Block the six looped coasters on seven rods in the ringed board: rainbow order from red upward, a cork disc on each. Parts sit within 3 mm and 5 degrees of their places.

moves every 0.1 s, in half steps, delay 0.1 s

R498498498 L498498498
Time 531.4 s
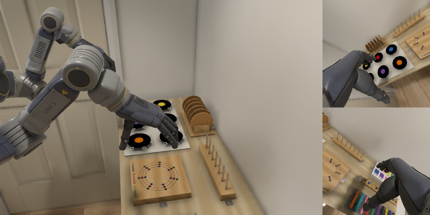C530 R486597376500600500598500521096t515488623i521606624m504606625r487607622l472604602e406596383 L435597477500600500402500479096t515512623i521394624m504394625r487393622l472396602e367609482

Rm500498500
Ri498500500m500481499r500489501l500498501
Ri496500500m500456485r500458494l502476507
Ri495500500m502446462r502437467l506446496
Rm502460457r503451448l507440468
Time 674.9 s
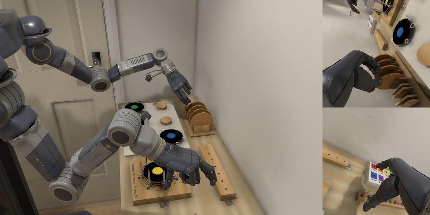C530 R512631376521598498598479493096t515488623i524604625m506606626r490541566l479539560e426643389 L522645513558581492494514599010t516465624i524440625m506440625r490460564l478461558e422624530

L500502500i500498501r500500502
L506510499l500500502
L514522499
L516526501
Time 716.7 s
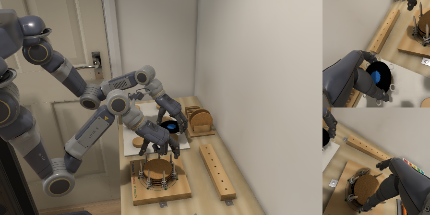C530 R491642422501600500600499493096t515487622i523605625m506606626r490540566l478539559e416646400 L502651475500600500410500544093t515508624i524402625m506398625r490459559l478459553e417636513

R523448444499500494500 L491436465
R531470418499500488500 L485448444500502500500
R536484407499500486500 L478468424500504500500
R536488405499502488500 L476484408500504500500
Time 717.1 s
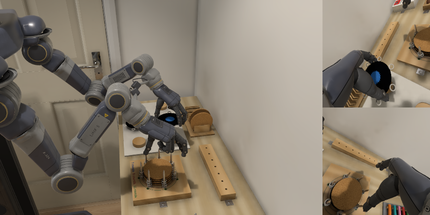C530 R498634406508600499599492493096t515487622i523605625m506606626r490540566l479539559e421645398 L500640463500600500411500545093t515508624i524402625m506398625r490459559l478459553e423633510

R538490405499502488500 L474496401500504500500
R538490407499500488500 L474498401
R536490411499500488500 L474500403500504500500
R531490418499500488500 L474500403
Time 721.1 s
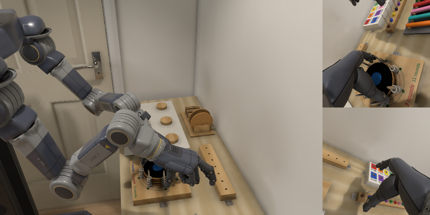C530 R512631376521598498597479492096t515487622i523605625m506606626r490540566l479539559e426643391 L489657418500600501414500552096t515512623i524393624m506394625r490459562l478461558e425633492

Lr500500502l500500502
L498484502r500500502
L498466502t501498501i500502501m500502500r500500502
L498456500i500501501
L498454500500502500500t500496501i500503501m500501500r500501502
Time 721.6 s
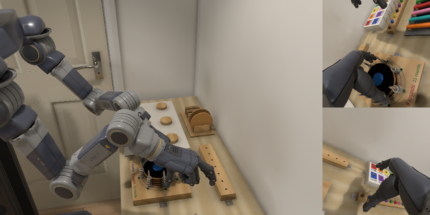C530 R512631376521598498597479492096t515487622i523605625m506606626r490540566l479539559e426643391 L489652418500600501414500552096t515512623i524395625m506395625r490459565l478461559e427631491

L498454502t500494502
L498456504t500492502i500503501m500502500r500500499l501500498
L501458510t500498500i500501499m500505500r501500500l501500500e520482504
L504464520t500498500i500500499r500500501
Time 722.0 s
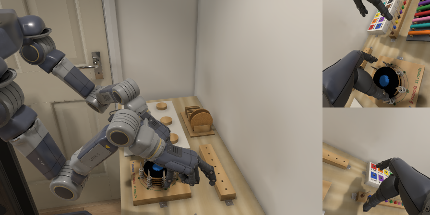C530 R512631376521598498597479492096t515487622i523605625m506606626r490540566l479539559e426643391 L489643418500600501415500553091t515504625i524401626m506397625r490460565l479461559e431628491

L508476529500506496500t500499499i500501499m500505500r500500501l500500501
L509488531503514490500t500499500i500499500m500501500
L511494539505518488500t500501500i500501500m500501500
L514496549505518488500t500499500
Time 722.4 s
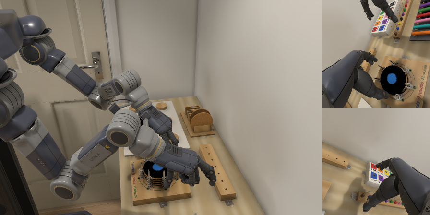C530 R512631376521598498597479492096t515487622i523605625m506606626r490540566l479539559e426643391 L492638424505600502419503558087t515503625i524401626m506402625r490460566l479461560e431628496

L517498554503518486500t500494501i500503500m500503500r500500498l500500499
L517498556503518486500t500497500i500504500m500505500r500501500l501500500
L517498556503518488500t500497500i500504500m500505500r500500501
L517498556503518488500t500497499i500505500m500506500r500500501l500500501
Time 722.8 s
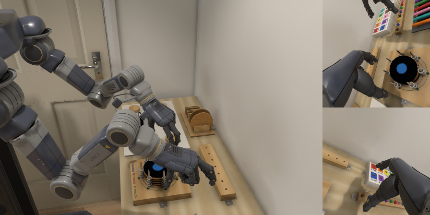C530 R512631376521598498597479492096t515487622i523605625m506606626r490540566l479539559e426643391 L496638436515599504428509569080t515500625i524405626m506405625r490460566l479461559e427631504

L517500556505518488500t500492500i500504500m500505500
L517498556505518486500t500496500i500505500m500505500
L517498556503518486500t500497500i500504500m500505500
L517498556503518488500t500496500i500505500m500505500
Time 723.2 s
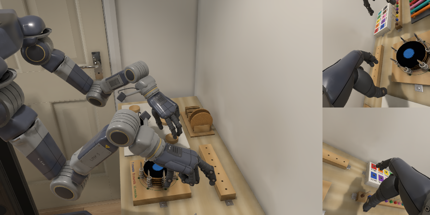C530 R512631376521598498597479492096t515487622i523605625m506606626r490540566l479539559e426643391 L501638448525597504440513579068t515494625i524411626m506412625r490460566l479461560e423632511

L519498556505518488500t500497500i500504500m500505500
L519498556505518488500t500496500i500506500m500505500e491496531
L517500556503518488500m500505500e489496531
L517500556503518486500t500496500i500505500m500505500
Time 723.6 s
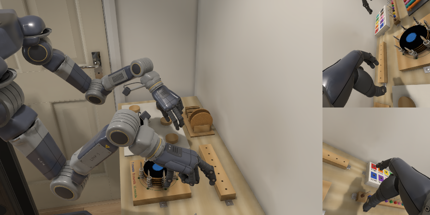C530 R512631376521598498597479492096t515487622i523605625m506606626r490540566l479539559e426643391 L506637460534594503453515587057t515490625i524418626m506418625r490460566l479461560e421632517

L517498556505518486500t500491500i500505500m500505500
L517498556505518488500t500495500i500505500m500505500
L519498556505518488500t500496500i500505500m500505500
L519498556503518486500t500496500i500505500m500505500
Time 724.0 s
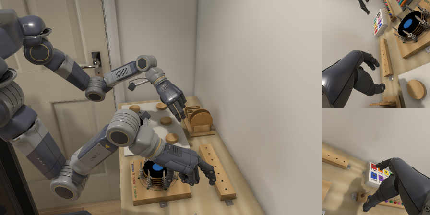C530 R512631376521598498597479492096t515487622i523605625m506606626r490540566l479539559e426643391 L510637473543590500467516593044t515483625i524424626m506425625r490460566l479461560e419631522

L517498556503518486500i500506500m500505500
L517500554505518488500t500495500i500506500m500505500
L518500552505518488500t499495500i500506500m500505500
L516498548503518486500t499495500i500505500m500505500
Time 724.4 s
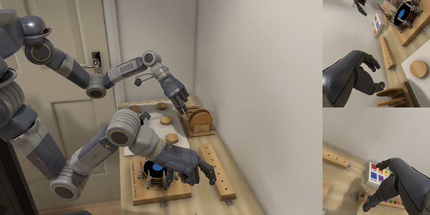C530 R512631376521598498597479492096t515487622i523605625m506606626r490540566l479539559e426643391 L515637485552585496481516597033t515479625i524431626m506431625r490460566l479461560e419629526

L513500539503518488500t500494500i500504500m500504500
L511504531505516488500t500498499m500501499
L518516530505510492500t501493498i500504499m500503499r500500498l500500498
L527526530t500495500i500503500m500503500r500499500l501500500
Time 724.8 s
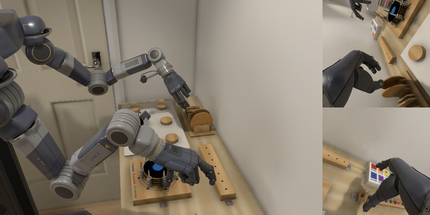C530 R512631376521598498597479492096t515487622i523605625m506606626r490540566l479539559e426643391 L519638493558581491495514599023t515473624i524436626m506435625r490460566l478461560e421626528

L530530523t500497500i500502500m500501500r500500499l501500500
L525530512t499502500r500500501
L514520503t500499500i500501500m500501500
Lt500494499i500503499m500503499r500500498l500500498
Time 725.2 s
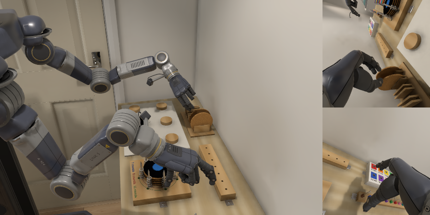C530 R512631376521598498597479492096t515487622i523605625m506606626r490540566l479539559e426643391 L525645497558581491496514599018t515470624i524438625m506437625r490460566l479461559e424624527

Lt500501500i500500499m500499500r499500500l499500500
Lt500500501i500499500m500500501r500500501l500500501
Ll500500501
hold
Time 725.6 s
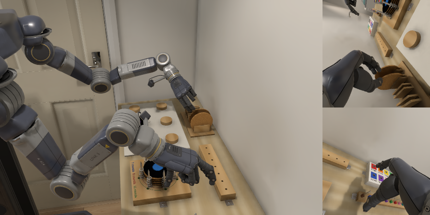C530 R512631376521598498597479492096t515487622i523605625m506606626r490540566l479539559e426643391 L525645497559581492496513599016t515469624i524439625m506438625r490460566l479461560e424624527

hold
L498498498
hold
L498498498
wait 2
L504512502498500500500
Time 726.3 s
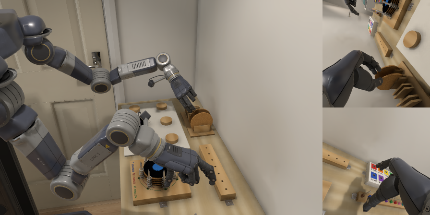C530 R512631376521598498597479492096t515487622i523605625m506606626r490540566l479539559e426643391 L526645497559581492496513599015t515468625i524438625m506438626r490460566l479461560e424624527

L510526503
L514528503
L514522503t500494499i500504500m500505499
L508514503t500493499
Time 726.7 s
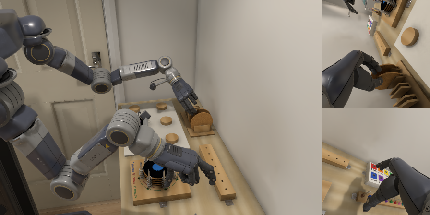C530 R512631376521598498597479492096t515487622i523605625m506606626r490540566l479539559e426643391 L528650498558581491496514599015t515468625i524438625m506438626r490460566l479461560e426624525

Li500505500m500505500
Lt500496500i500505500m500504500
L498498500t500497500i500505500m500504500
Lt500502500m500500499
